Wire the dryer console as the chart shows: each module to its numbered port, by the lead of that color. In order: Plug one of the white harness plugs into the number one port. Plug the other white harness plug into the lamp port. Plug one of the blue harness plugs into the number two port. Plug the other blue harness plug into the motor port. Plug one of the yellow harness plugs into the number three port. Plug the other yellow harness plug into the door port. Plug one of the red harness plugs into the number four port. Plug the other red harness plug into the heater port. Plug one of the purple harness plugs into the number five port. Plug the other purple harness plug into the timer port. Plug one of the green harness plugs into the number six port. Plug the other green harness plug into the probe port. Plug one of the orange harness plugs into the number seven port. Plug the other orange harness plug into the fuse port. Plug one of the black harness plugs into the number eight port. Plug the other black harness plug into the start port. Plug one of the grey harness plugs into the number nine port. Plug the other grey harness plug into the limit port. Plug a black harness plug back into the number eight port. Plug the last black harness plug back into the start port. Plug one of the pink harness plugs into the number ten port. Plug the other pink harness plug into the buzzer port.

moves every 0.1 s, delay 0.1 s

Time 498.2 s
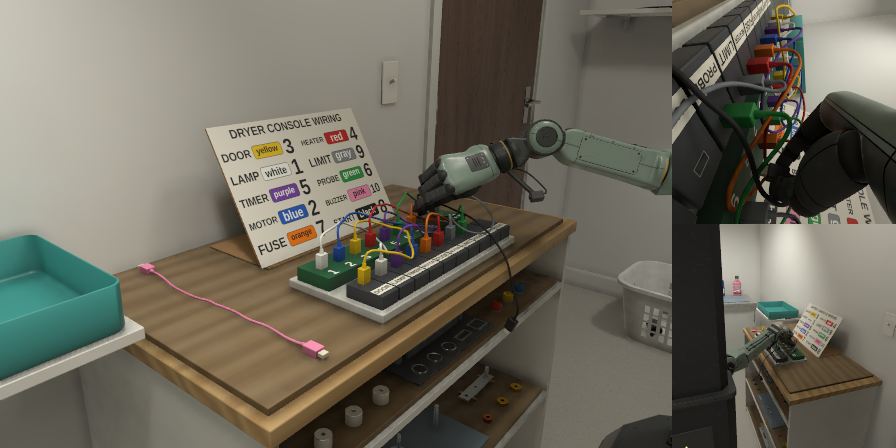C518 R545578521438565544430480432002t517542648i521572649m509554576r487552568e684554505

R500503501
R501503499
R501503498
R501503499
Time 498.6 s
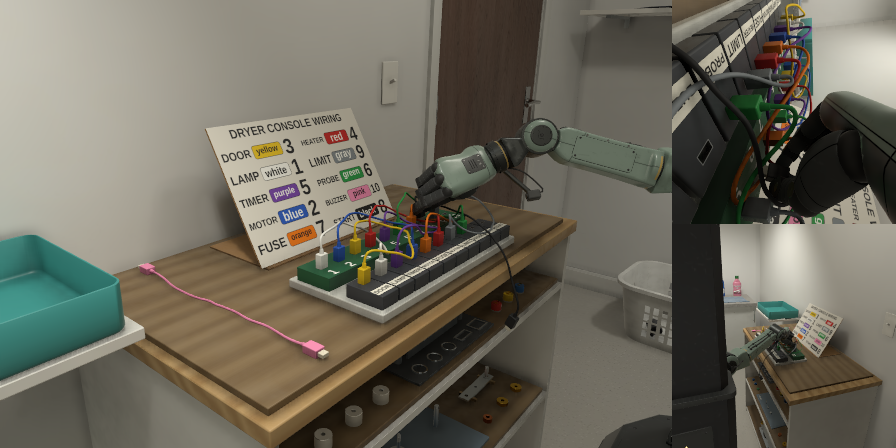C518 R544579521439566545430484430002t517542648i521572649m509554576r487552568e682554505

R500503499
R500502500
hold
R501501500
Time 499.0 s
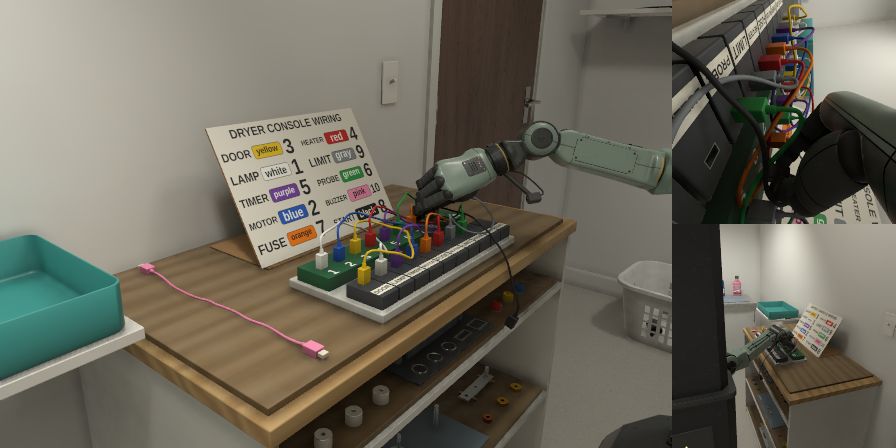C518 R544580521439565545430484430002t517542648i521572649m509554576r487552568e683554505

hold
Rt505529488i505471488
Rt505522492i504478492
Rt504518494i502482494
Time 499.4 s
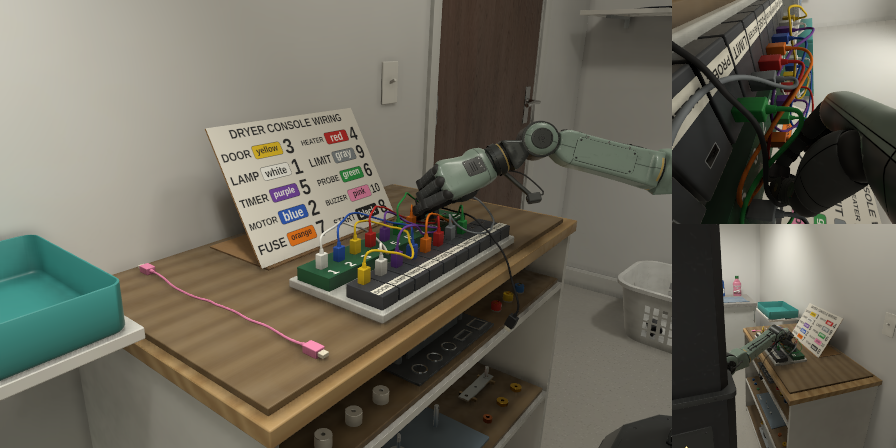C518 R544580521439565545430483430002t517543648i522573650m509554576r487552568e683554505

Rt503514496i500484495
Rt503512497i501486496
R501501499498500498500t504511497i502488497
R501500499497500495500i502489497
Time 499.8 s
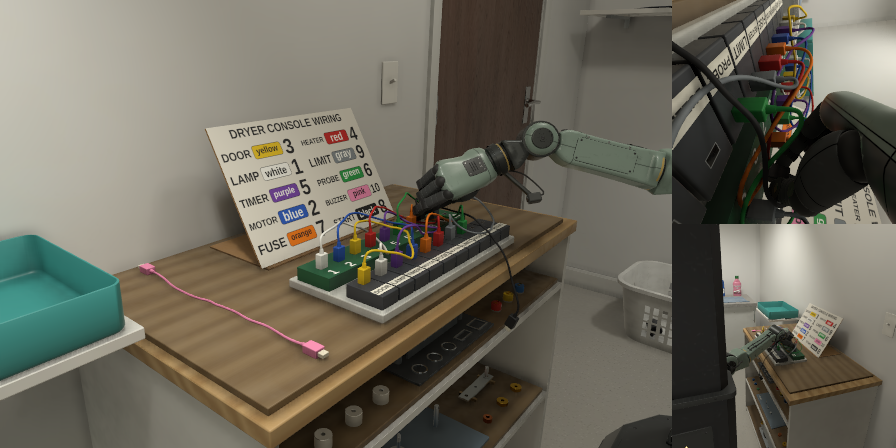C518 R545580521439565545430483430003t517542648i521573650m509554576r487552568e683554505

R502500498496500494500t503510497
R502501498496500495500t503509498i501490497
R502500498495500495500
R501500498495500495500t503508498i501491497
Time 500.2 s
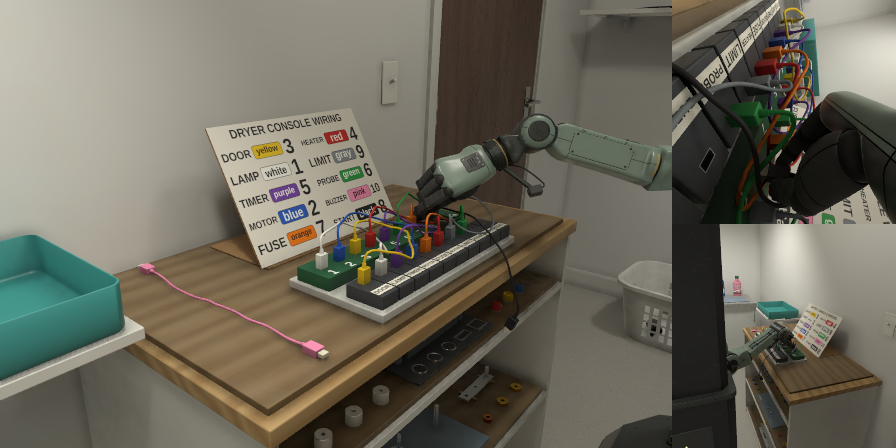C518 R545580520444572541429485431003t517542648i521574650m509554576r487552568e680553506

R501500499496500495500
R501499499496500495500
R501500499
Ri501492498
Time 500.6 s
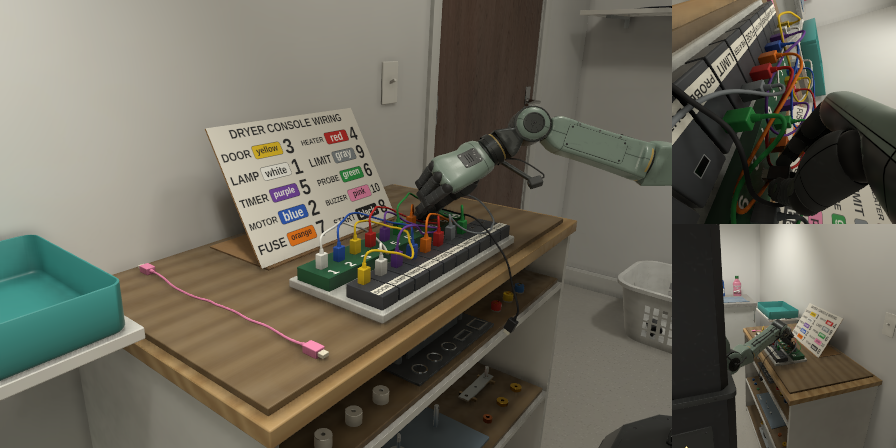C518 R546580520450578536428485432003t518541649i521573650m509554576r487552568e678552507

hold
hold
hold
Rt503516495i503484495m500500502r500499501
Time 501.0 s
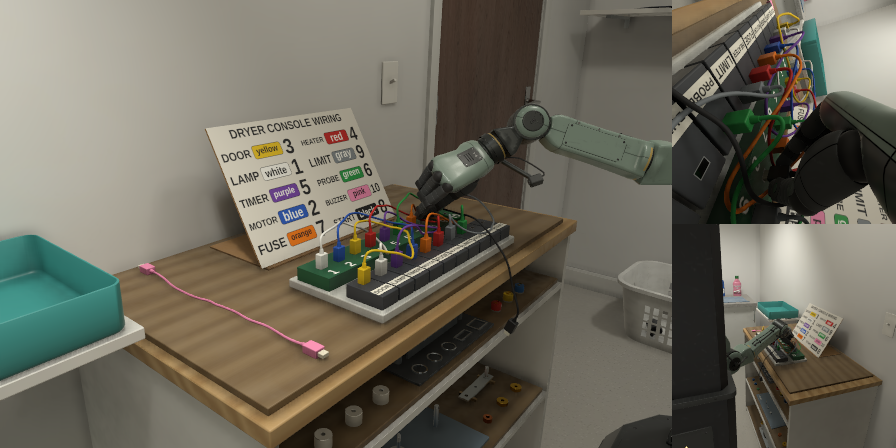C518 R546580520450579536428485432003t518541648i521574650m509554576r487552568e677552507

R500501500t505527490i505473490r500499502
Rt505533486i506467485m500500501r500499501
Rm500500499r500500499
Rt506532486i504467485
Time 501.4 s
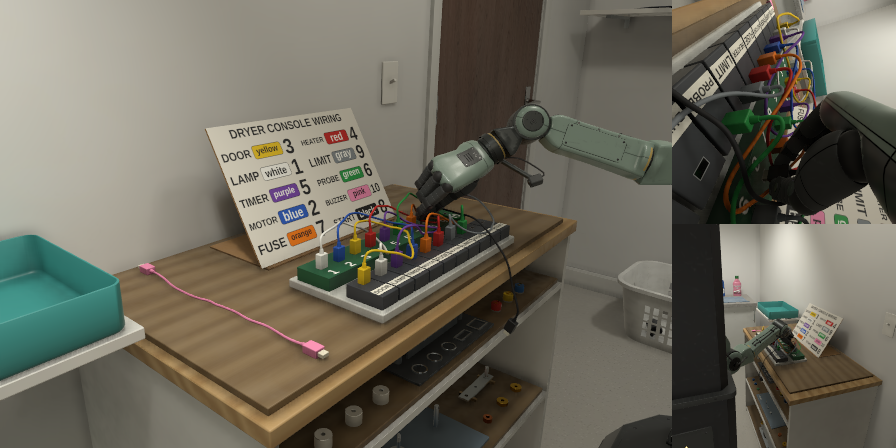C518 R546580520450579536428485432001t517543648i523573650m509554578r487551569e677552507

R500501500
hold
R500501501499500500500
R500502502497501501500
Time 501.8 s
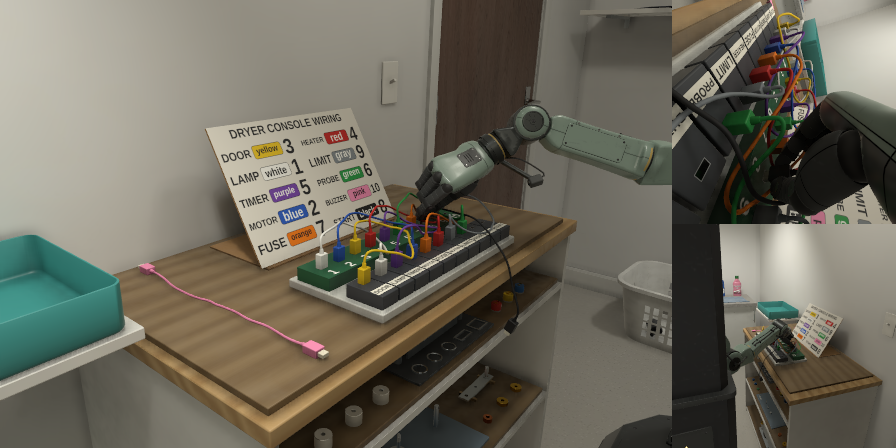C518 R546580519450579536428485432001t516543648i522573650m509554576r487551568e677552507

R501503502494503502500
R501505502494503503500
R501507502496502503500
R501508501497502502500
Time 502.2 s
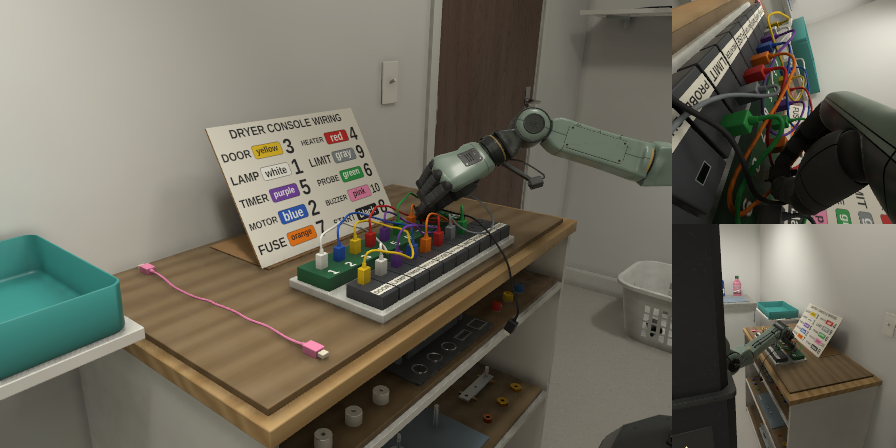C518 R546580520448579532427478436001t515544648i522573650m509554576r487551568e679552508

R501510501498502502500
hold
hold
hold
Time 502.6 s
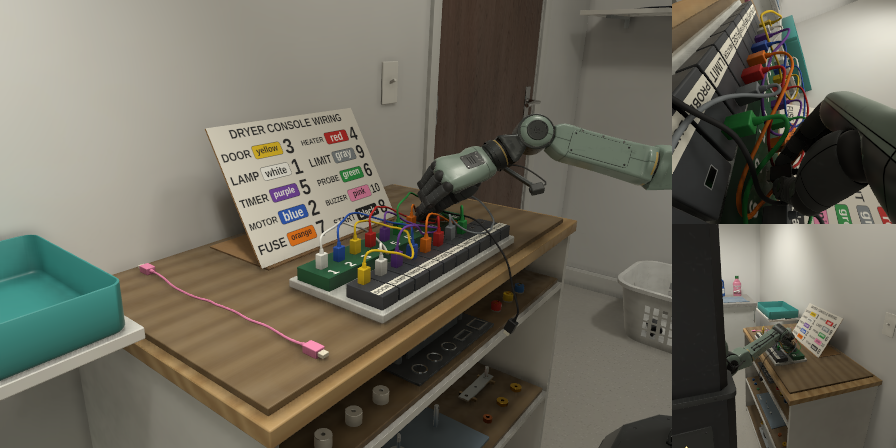C518 R547581520446578531426473438000t514545647i522573650m509554576r487551568e681553507

R501509501500501500500
R501510501500501502500
R501511501
R501513501500500501500
